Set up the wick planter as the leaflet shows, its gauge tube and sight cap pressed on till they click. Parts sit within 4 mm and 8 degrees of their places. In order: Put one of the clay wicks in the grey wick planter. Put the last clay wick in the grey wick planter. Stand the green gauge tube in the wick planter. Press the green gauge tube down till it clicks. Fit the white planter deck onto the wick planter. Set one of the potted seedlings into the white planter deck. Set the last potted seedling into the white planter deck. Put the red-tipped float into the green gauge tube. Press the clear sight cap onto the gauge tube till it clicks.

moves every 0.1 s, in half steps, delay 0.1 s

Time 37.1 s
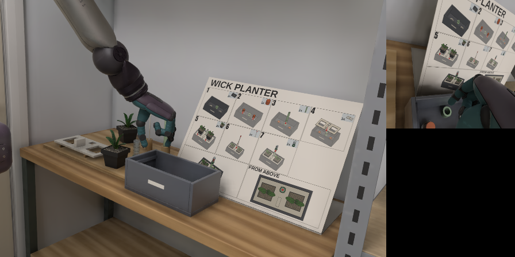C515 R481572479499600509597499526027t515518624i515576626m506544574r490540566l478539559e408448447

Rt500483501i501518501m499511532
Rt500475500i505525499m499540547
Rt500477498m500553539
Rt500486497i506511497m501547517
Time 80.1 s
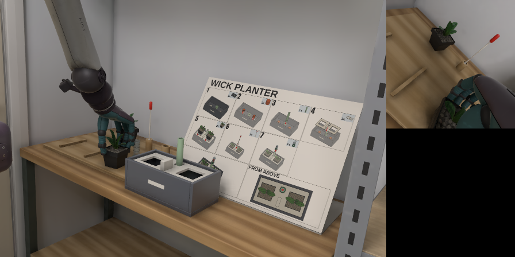C515 R448587507500600500546500589055t515511624i521581625m504581625r487581622l473582611e419454452

Rt500512499i500497500m500499500
Rt501517498i500495499m500497499r500498499
hold
R501488498t500515498i500491499m500495499
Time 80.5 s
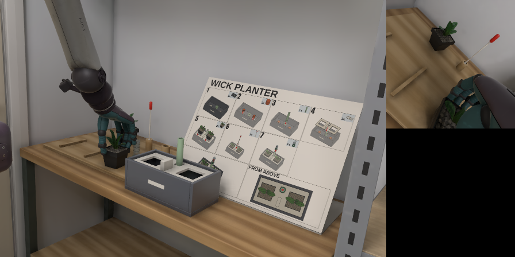C515 R448587507500600500546500589053t516513624i521581625m504581625r487580622l472590609e419454452

R501466498
R501434498500502500500
R502406496i500492500
R509386489500504500500
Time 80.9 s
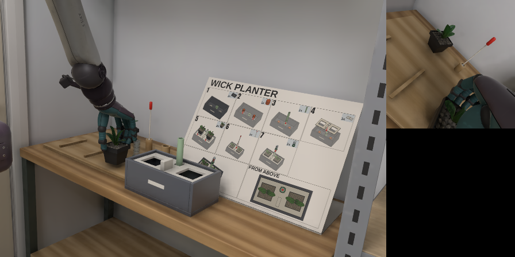C515 R449581507500600500546500589052t516513624i521580625m504581625r487580621l472590609e417449446

R524380476
R545388459500506500500
R568406439500506500500
R585426425500508500500
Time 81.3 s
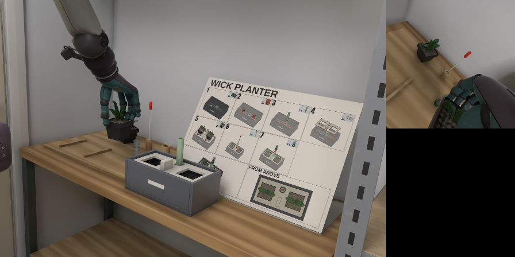C515 R453562503500600500549500587052t516513624i521581625m504581625r487580621l472590609e418439428

R596442416500508500500
R598450415500508500500
R599454413500508500500
R600456412500508500500
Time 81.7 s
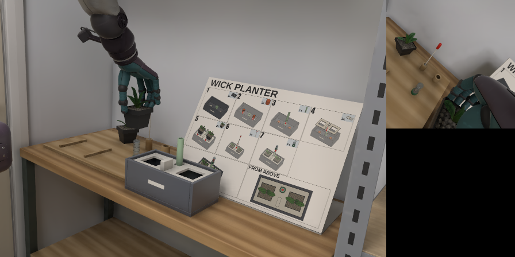C515 R468552490500600500552500585052t516513624i521581625m504581625r487580621l472590609e426436410

R601456410500508500500t499515498r501498500
R601458410500508500500
R601460410500508500500
R597482414500508500500
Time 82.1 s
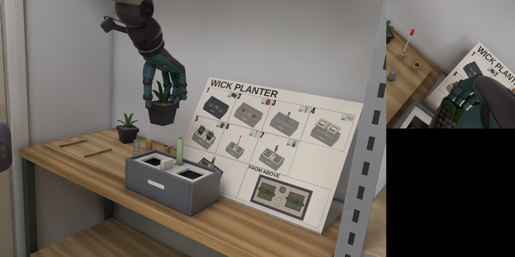C515 R485545476500600500556500583052t516513624i521581625m504581625r488581622l472590609e432437395

R588520424500508500500
R567562441500508500500
R541598464
R517608482499504497500
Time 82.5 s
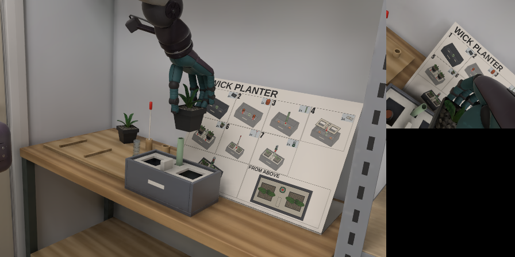C515 R499549464500600500560500580052t515513624i521581625m504581625r488581622l472590609e441442390

R503600495
R499572497499502497500
R496540498
R497516497
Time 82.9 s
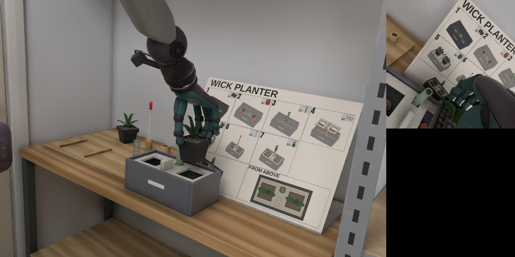C515 R501565463500600500561500579052t515513624i521581625m504581625r488581622l472590609e449447394

hold
hold
R498498499
hold
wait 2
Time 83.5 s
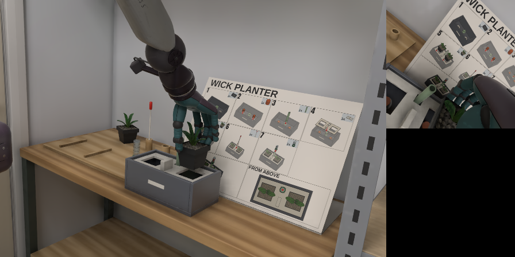C515 R501566462501600500561500579052t515513624i521581625m504581625r488581622l472590609e450447394

R497496501
hold
hold
hold
R498512499502498501500
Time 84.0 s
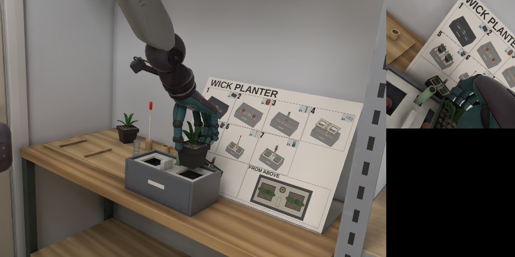C515 R500566463501600500561500579052t515513624i521581625m504581625r488581622l472590609e449447395

R498528499
R498544499501496503500
R498552499
R498548499
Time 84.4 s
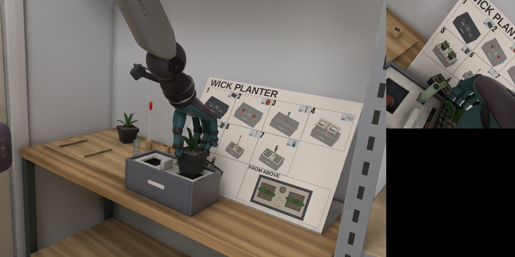C515 R500572463499600500560500580052t515513624i521581625m504581625r488581622l472590609e454451395

R499540497
R498524499
hold
hold
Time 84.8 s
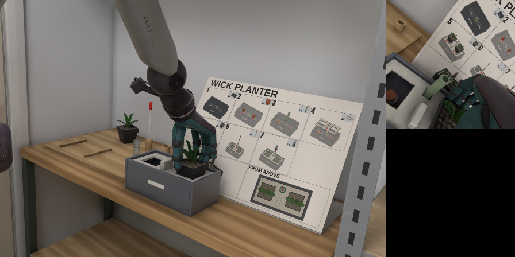C515 R500577463499600500559500580052t515513624i521581625m504581625r488581622l472590609e458454396

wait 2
R499498497501502498500
R499500497
R496504498
R496508498
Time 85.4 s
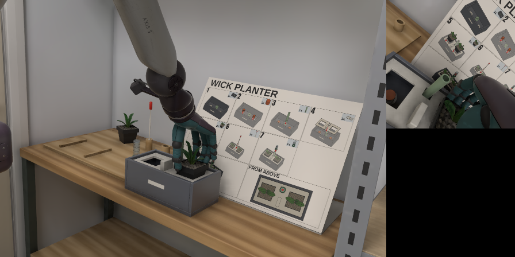C515 R500577463500600500560500580052t515513624i521581625m504581625r488581622l472590609e458454397

R496512498
R498514499
R498514499
R498510499
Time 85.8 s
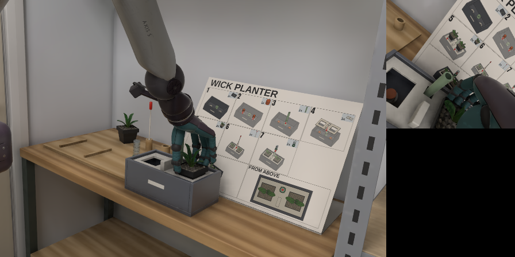C515 R500580463500600500560500580052t515513624i521581625m504581625r488581622l472590609e459455398

hold
R498498499
hold
hold
Rm501496500r499498500
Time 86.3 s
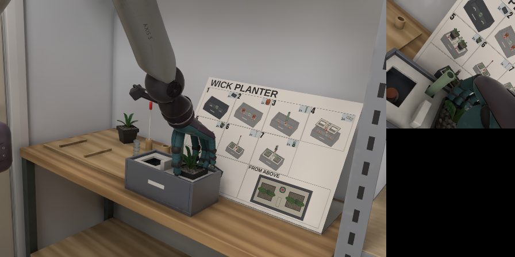C515 R500580463500600500560500580053t515513624i521580625m504581625r487581622l472590609e459455398

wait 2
Rt500511499i500494499r500498500
Rt500504500i500498500m500499500r500499500
Rt500499500i500501500m500501500r500501500l500501500
Rt500497500i500503500m500504500r500504500l500503499
Rt500496500i500505500m500505500r500505500l500505498
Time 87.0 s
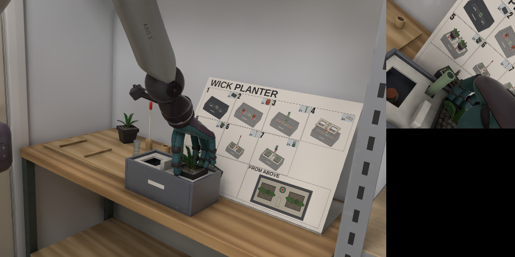C515 R500580463500600500560500580055t515512624i521582625m504582625r487582622l472590609e459455398

Rr500504500l500502499
Rl500497501
Rm500501500r500501500l500495501
Rt500499500
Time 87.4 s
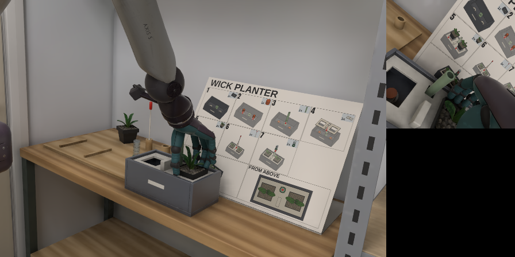C515 R500580463500600500560500580063t515508624i521586625m504586625r487586622l473589609e459455398

hold
Rl499502499
R499498497l499502499
R499494497
R499474497500498500500l500502499
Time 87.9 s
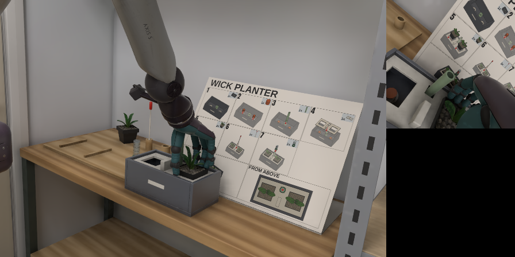C515 R500580463500600500560500580064t515508624i521586625m504586625r487586622l473583611e459455398

R497448501500494500500
R491418511500488500500
R481402527500482500500
R464410558500474500500r501500500
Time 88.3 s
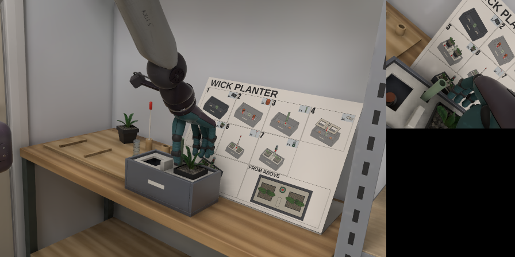C515 R499569464500600500556500583064t515508624i521586625m504586625r487587622l474582611e454450393

R449432587500466500500
R437456612500462500500
R433470621500460500500
R432474623500462500500
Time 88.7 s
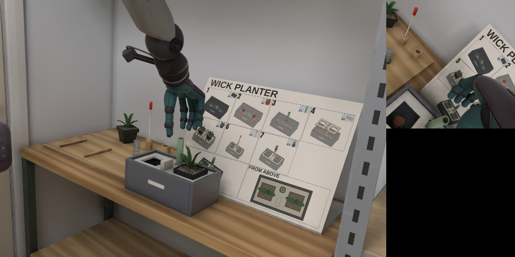C515 R491560481500600500538500593064t515508624i521586625m504586625r488587622l474582611e452449396

R431476622500462500500
R431476622500462500500
R431478622500462500500
R431478622500462500500
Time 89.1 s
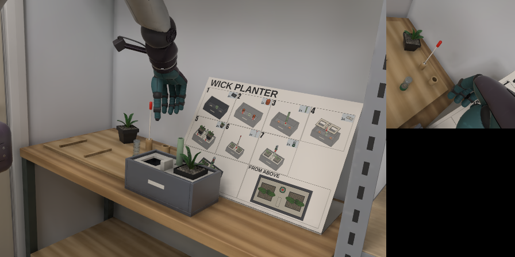C515 R479556502500600500516500599064t515508624i521586625m504586625r488587622l474582611e455452407

R433478621500462500500
R431476622502462501500
R431476622502462501500
R431476622502462501500
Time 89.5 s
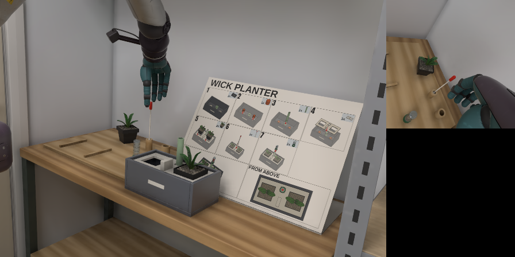C515 R468553523500600499494501600064t515508624i521586625m504586625r488587622l474582611e458459419

R432476620501462498500
R433478621501462498500
R433480621500462500500
R435496618502460501500
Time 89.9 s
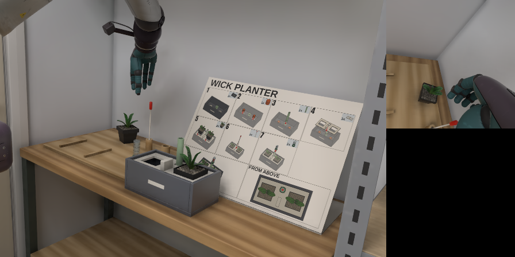C515 R457549543500600499472501596064t515508624i521586625m504586625r488587622l474582611e458469435

R439520609502460501500
R454558582502466501500
R469590554500474500500
R484600526501482498500
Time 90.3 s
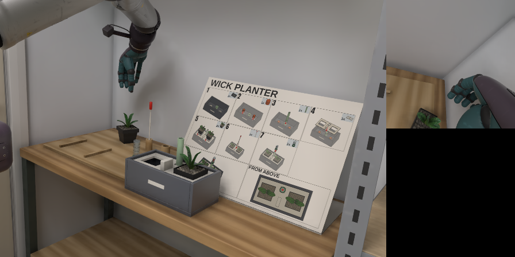C515 R448556559500600499453501588064t515508624i521586625m504586625r488587622l474582611e456484451

R494590508501488498500
R498558499503492499500
hold
hold
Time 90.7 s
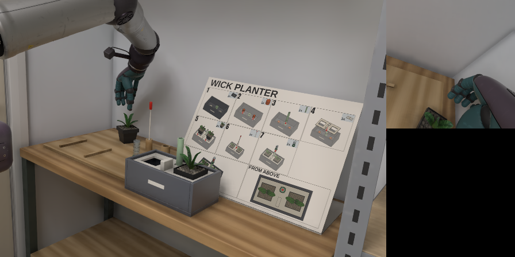C515 R448568561501600500448501585064t515508624i521586625m504586625r488587622l474582611e457492454

R499500497500500500500
hold
hold
R501524498t500497500i500502500m500502500r500503500l499509498
R502550496
